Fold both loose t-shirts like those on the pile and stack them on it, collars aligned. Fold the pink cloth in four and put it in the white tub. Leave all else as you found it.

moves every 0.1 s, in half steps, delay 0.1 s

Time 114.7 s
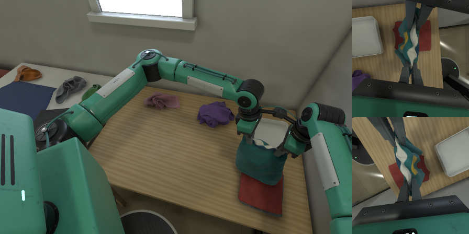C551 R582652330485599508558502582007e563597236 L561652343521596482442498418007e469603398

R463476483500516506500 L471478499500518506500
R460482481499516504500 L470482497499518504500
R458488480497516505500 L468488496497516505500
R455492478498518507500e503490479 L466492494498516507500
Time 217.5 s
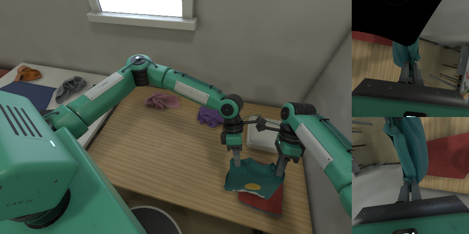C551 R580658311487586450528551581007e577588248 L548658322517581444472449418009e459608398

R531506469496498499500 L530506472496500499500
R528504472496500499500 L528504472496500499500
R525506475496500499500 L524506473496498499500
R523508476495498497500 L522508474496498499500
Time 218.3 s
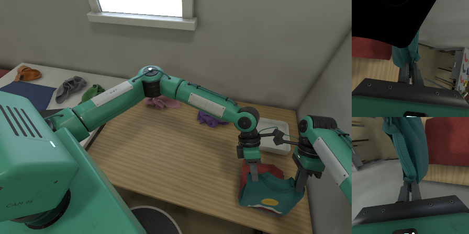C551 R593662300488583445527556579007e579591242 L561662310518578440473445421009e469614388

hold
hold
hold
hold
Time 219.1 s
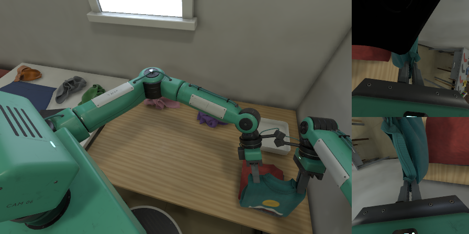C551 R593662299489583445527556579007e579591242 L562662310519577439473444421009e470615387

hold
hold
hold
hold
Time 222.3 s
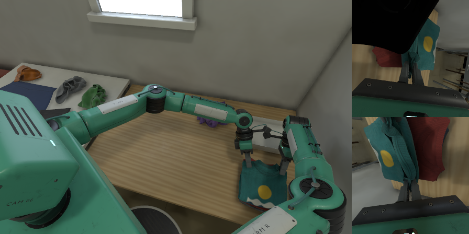C551 R602696328489585449528552581007e570615277 L570696339519579442472447420009e469634385

R501522510 L501522512502500500500e507508488
R500520506 L500520508502500500500
R500516506502500500500 L500516506
R499508502 L497510503502500500500
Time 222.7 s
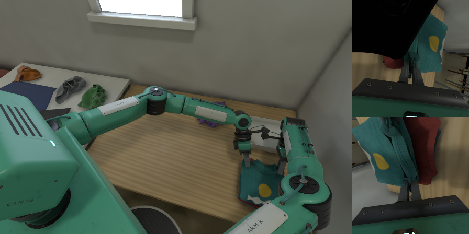C551 R602701331490586450528551581007e568620281 L571701342520580443472449418009e469636384

hold
hold
hold
hold
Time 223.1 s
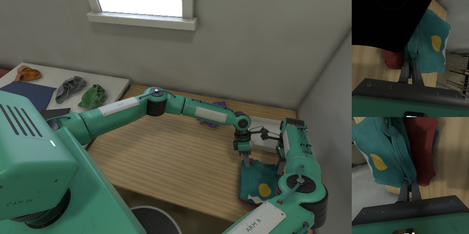C551 R603702331490586451528550582007e567621281 L571703342520580444472450418009e469637383

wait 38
R498500500501498498500 L499500502
R499502502 L497500505
R500502502 L497500503
R499502502500500500503 L497500503500500498510
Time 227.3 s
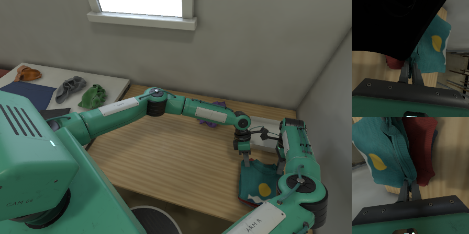C551 R603703332491587451528550582007e567621281 L571703343520580444472450418009e469637383

L497500503
R498496500500500498510 L497498503
hold
R498494500500500500510 L498494500500500500511
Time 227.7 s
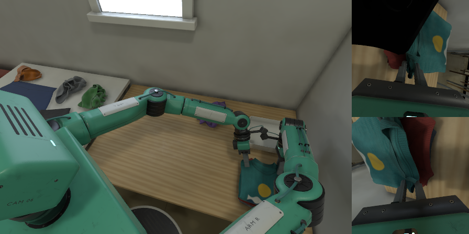C551 R603703332491587451528550582020e566622282 L571703343521580444472450418019e469637383

L499494502
R497496503 L499496504502500500500
R498498507505500497500 L500498506508500498500
R499498511513500495500 L501498510511500495500
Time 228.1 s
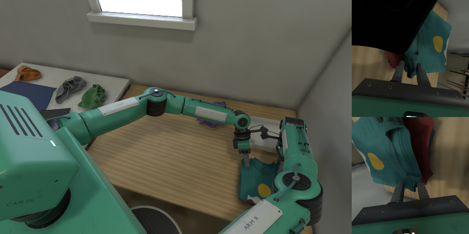C551 R603703333491587451528549582030e566622283 L571703344521581445472451418030e469637383

R502496516515500494500 L502498518513500495500
R504496524516500496500 L504498524515500494500
R503500528516500496500 L507500527517500496500
R503500528517500494500 L507500529517500496500
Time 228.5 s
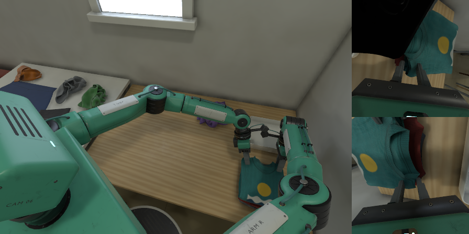C551 R605703337494592461530539587030e568620280 L572703348524585453470461413030e469634385

R502500526517500494500 L507498527515500494500
R503496522515500494500e499496502 L504498524515500494500e504484499
R501490518513500495500e500490500 L501492520516500496500
R498480517514500497503 L498480517514500497503
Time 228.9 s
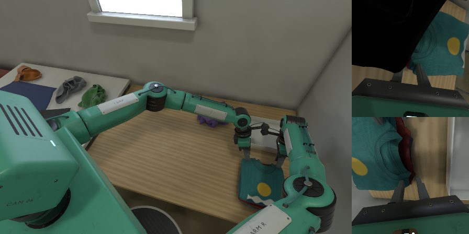C551 R606703343498596472531528591030e569619279 L574703354527589464469473409030e470631385

R498468515514500497500 L492470517512500499500
R497458513511500495500 L488458517512500499500
R497448511511500495500 L485450516512500499500
R496448509512500497500 L485448514512500499500
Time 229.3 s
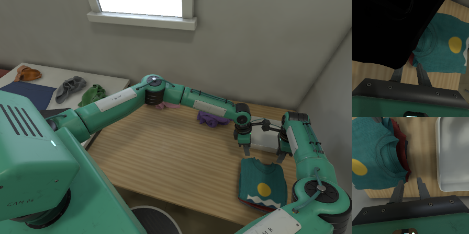C551 R606696346502598480532518593033e571613275 L573696358528592472468482407033e469624388

R495466505 L490466509508500500500
R496486501502500500503 L494488501502500500503
L498498500500500500500e509496494
Le507498494
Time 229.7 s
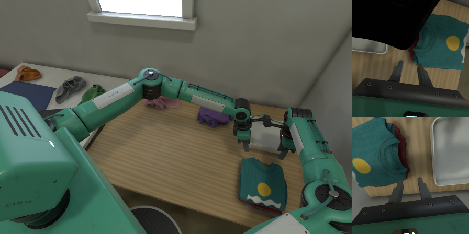C551 R606690347503599485532514594036e573609272 L572691359529593476468486406036e467618390

hold
hold
hold
hold
R481492505506512499500 L467490508502496501500
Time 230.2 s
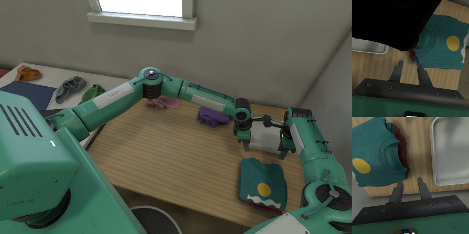C551 R606690347502599485532514594036e573609272 L572690359528593477468486406036e467617390

R466486511512524497500e504482493 L435482519507492502500
R460480512513530495500 L420476524509488502500
R458480513513530495500 L420478524507488502500
R460484512514530497500 L425480523507488504500
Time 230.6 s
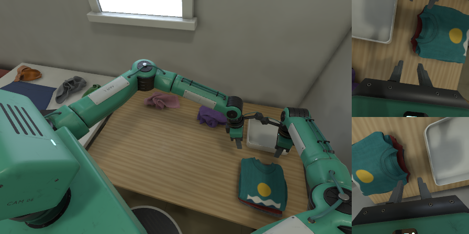C551 R601688349503600491545507589036e574605268 L561687362529594482474490404036e459611398

R462484514514530497500 L425480523507488504500e452460531
R464482513514530497500 L425478521507490504500
R462480514514530497500 L425478521507490504503
R460482514514530497500 L423478523507488504500
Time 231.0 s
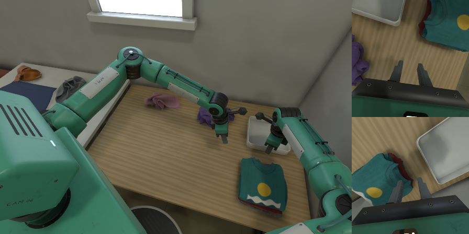C551 R593685352505600500564497577036e575602264 L546683367528595489482494402036e448602405

R460484512514530497500e499482496 L423478523507488504500
R462482512514530497500e498478499 L425478523509490504500
R462482512514530497503 L425478521509490504500
R462484512514530497500 L425478521507488504500e444470516
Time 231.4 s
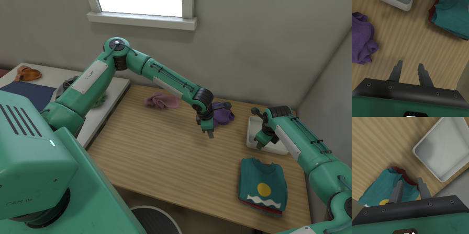C551 R585682356509599509579488559036e575597262 L530679373526596497490500400039e436595411

R462484514514530497500 L425478523507488504500e444472514
R462484514512530497500 L425480523507488504500e443476512
R462482512511528495500 L427480521507490502500e445480510
R462482512513530495500 L425478521509488504500
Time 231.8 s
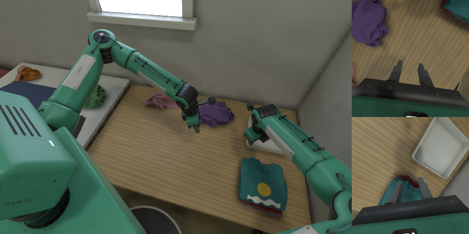C551 R577678359515598516590480539039e575593262 L514674377524597505499505400039e423589414

R464484511514528497500 L431480520507490504500
R477490506508518498500 L455488511505494503500
L484494504
hold
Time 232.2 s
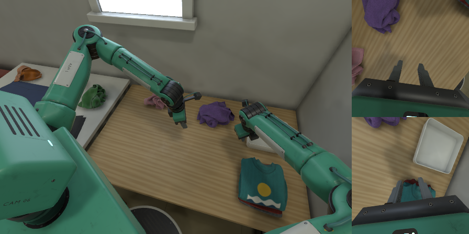C551 R570675362521596520595475519039e573590264 L501671382522597511506510401039e411586416

R501500498
hold
hold
L499498496
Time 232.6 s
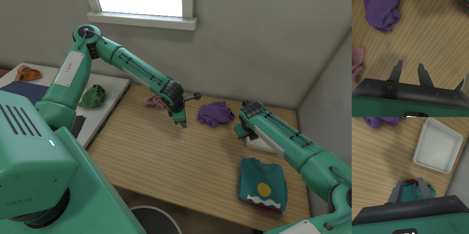C551 R570676362521596520595475519039e573590264 L501671382521597512506511401039e411586416

hold
hold
hold
hold
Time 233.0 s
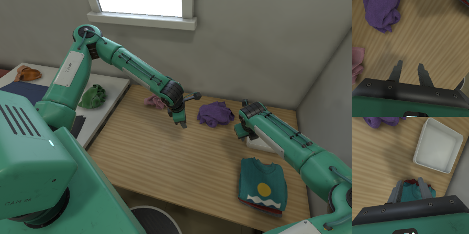C551 R570676362521596520595475519039e573590264 L501671382521597512506511401039e412586415

B500500503
B500500513
B500499527
B500498541
B499498554
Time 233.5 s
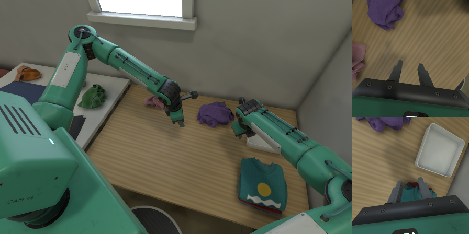C551 R567676367520596521594475523039e573590270 L496671384521597512510511401039e406586415

B499498563
B499498570
B500498573
B500497574
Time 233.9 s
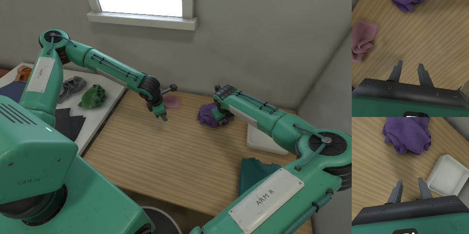C551 R546676390516596524588475540039e570590295 L474671394518597516527511404039e379586408

B499497570
B499498565
B500499555
B500499544
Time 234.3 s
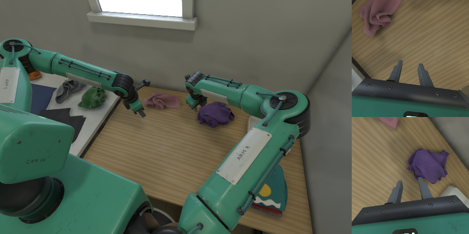C551 R517676411511596527578475557039e560590324 L446671400515597519547510412039e350586394

B499499531
R501500498500500502500 B500499516
hold
R503498497
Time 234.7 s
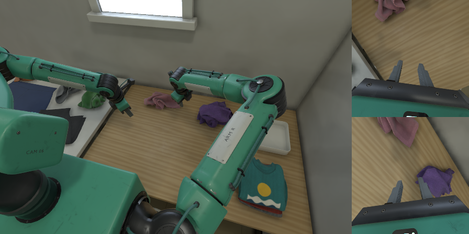C551 R502676419508596528572475565039e554590336 L432671401513597521555510417039e338586385

hold
hold
R501498498500502500500
R519502503500510502500 L498500499498496499500
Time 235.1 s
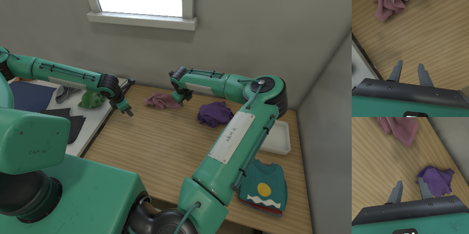C551 R502676419507596528572476565039e554590336 L433671401512597521555511417039e338586385

R537506509501518506503 L494502501496494499500
R546508511504524507500 L495502503496492499500
R548506509504524507500 L495502503495492497500
R546504509501524506500 L492502502495492497500
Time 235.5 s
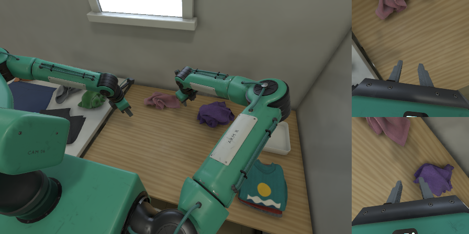C551 R509677421507596528580478555042e557592335 L432671402512597519558508419039e338587385

R544504510501524506500 L492502502496492499500
R544506512504524507500e511512493 L492502502496492499500
R548508511504524507500e511512493 L494502501495492497500
R546506509504524507500e507510496 L494502501495490497500
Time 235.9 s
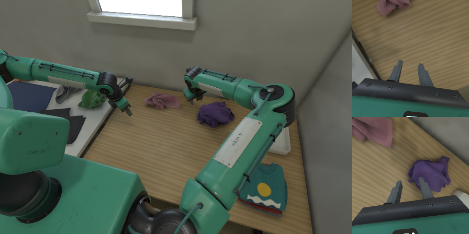C551 R519679423508596528590481539042e560594332 L430672403513598516563504422039e336588385

R544506510501524506500 L493502504496490499500
R546504511501522506500 L493502504496492499500
R544506512504522507500 L492502502495492497500
R544506510504524507500 L492502502495492497500
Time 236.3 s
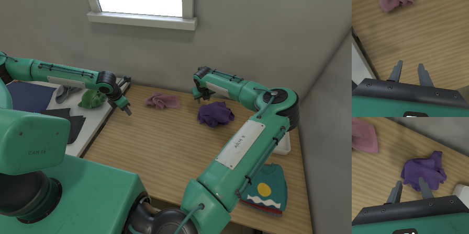C551 R529680426508596528596485523042e563596330 L429673404513598513568501427039e334589385

R546506509503524505500 L492502502495492497500
R546506509501524506500 L494502501496492499500
R544506512502524508503 L494502501494492500500
R544506512504524507500e500512502 L495502503493492498500
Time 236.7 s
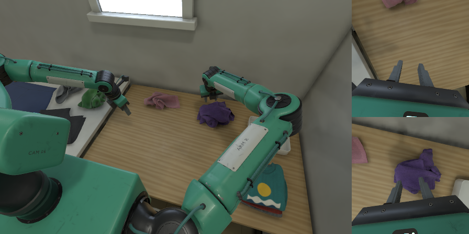C551 R539682428508595529599490505042e565599329 L427674405514598510573497431039e332590384

R546506509503524505500e499508502 L493504504495492497500
R546506509503524505500 L492504502496492499500
R546506509502524508500 L492502502496492499500
R544506512502522508500 L492502502495492497500
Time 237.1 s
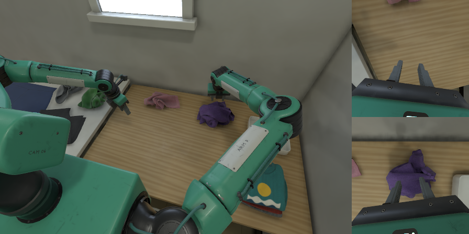C551 R549684431509595529599495486045e566602328 L426675406515599507576493436039e331592384

R542506510503522505500 L492502502495492497500
R526502506503514503500
hold
hold
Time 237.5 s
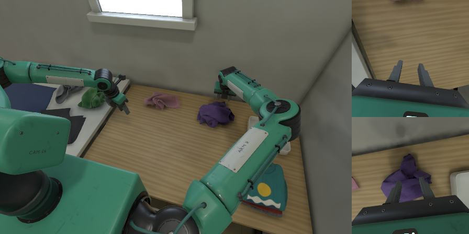C551 R557686433509595530596500472045e566605328 L425675407516599504579490440039e330593383

hold
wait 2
R498498499
hold
hold
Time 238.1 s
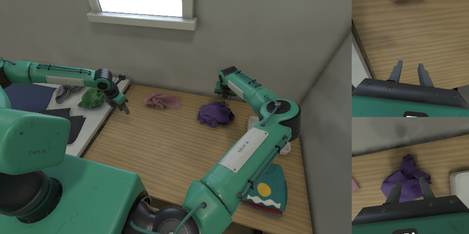C551 R557685433508595530596500472045e566605328 L425675406516599504579490440039e330593383

hold
R501502510502500500500 L541506498506498499500e540498519
R503504522504500499503 L584512499510496498500e577496534
R507508527504500499500 L601516499512496497500e598498537
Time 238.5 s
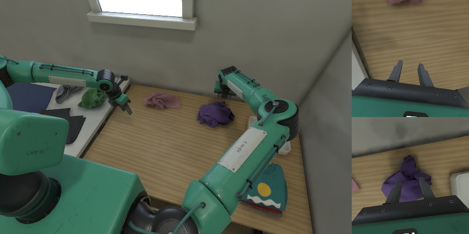C551 R557686435509595531596500472045e565605329 L430676406517598507580491441039e332593385

R507508527503500497500 L599516500511498495500
R504504524505500497500 L592516497511498495500
R502504522506500499503 L588514498511496495500
R505506521506500499500 L589514500511496495500e589510517
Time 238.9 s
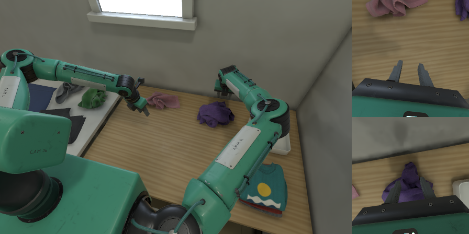C551 R559688441510594533596499472051e562608333 L452680407519597515581493442039e352593391

R505508519506500499500 L585516501511498495500e583510512
R502508518506500499500 L583516502513498495500e581514509
R502508518 L579516503513496495500e578516505
R502508516504500499500 L573516502511496495500
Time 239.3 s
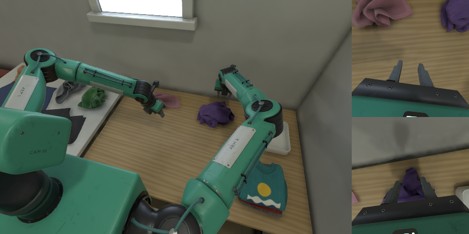C551 R560690445511592537596500472051e559611335 L470684407522595524582495443039e370595394

R501506512505500497504 L571518503511496495500
R501508510505500497500 L569518505511498495500
R500508508506500499500 L567516506513498495500e566520494
R500510506 L564516507513496495500e568520491
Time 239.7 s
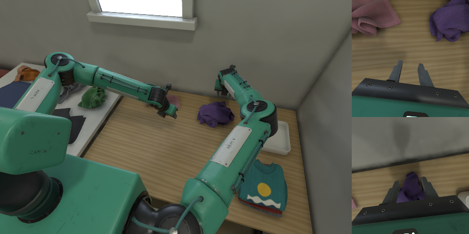C551 R561693449512591540596499472055e557613337 L486688408524592531583497445039e386600394

R501508504 L561518505511496495500e564526490
R499510504 L555518507511498495500e557530490
R497512505 L551518508511498495500e550524487
R497510505 L549518506511498495500
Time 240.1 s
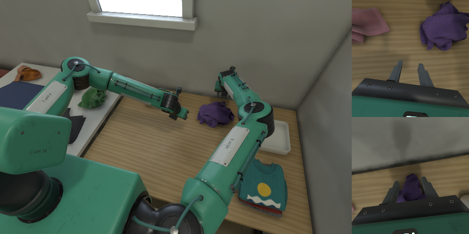C551 R561695450512591541596500472055e555616338 L499693410526588540585499447039e399604391

R499510502 L548516509511496495500
R500510502 L544516510509498496500
R499512502 L539518509505500497500
R499512502e477514516 L537518509503500497500
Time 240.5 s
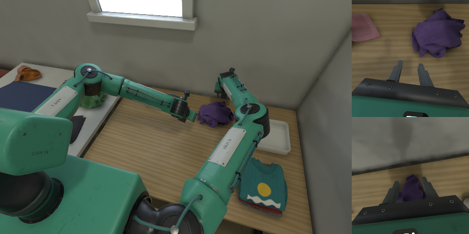C551 R562698451512591541596500472055e553619340 L510697412527585546586500448039e410609388

R498514500 L537520509
R498512500 L535520510503500497500
R498514500 L533522510
R498514500 L530520511503500497500
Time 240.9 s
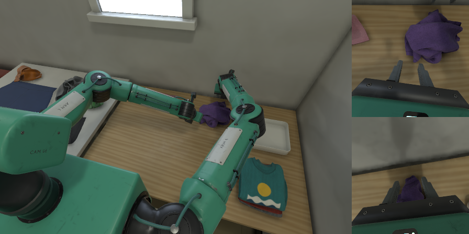C551 R562702452512591541596500472055e551621341 L518702414529583547586500448039e417615385

R498516499 L526520512
R496514499 L524520513504500499500e534528479
R498512499 L521520511e530522478
L512510505501500498500e515518488
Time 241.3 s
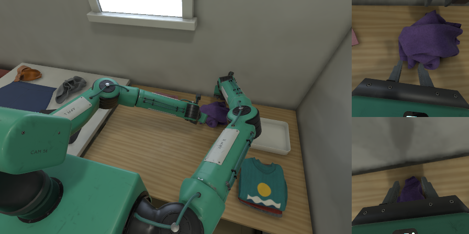C551 R562706453512591541596500472055e549624342 L524707417529582549586501449039e424621381

R497500497
hold
hold
hold
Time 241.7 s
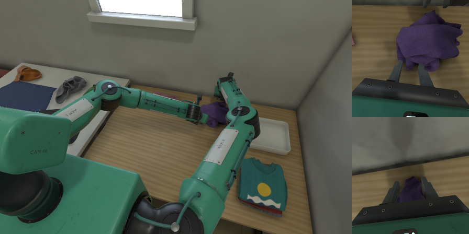C551 R562707453512591541596500472055e548625342 L525708418530582549586500449039e425622380

hold
R497496495
L496498501
hold
hold
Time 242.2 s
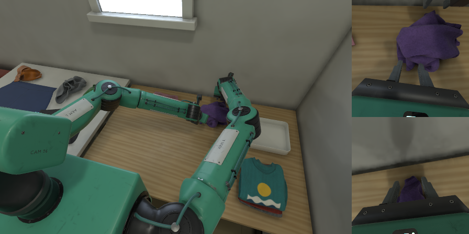C551 R562707453512591541596500472055e549625342 L525708418530582549586500449039e425622380

hold
R497504497 L497504497
R497512497 L497510495
R497516497 L497512495
R497514497 L497512497
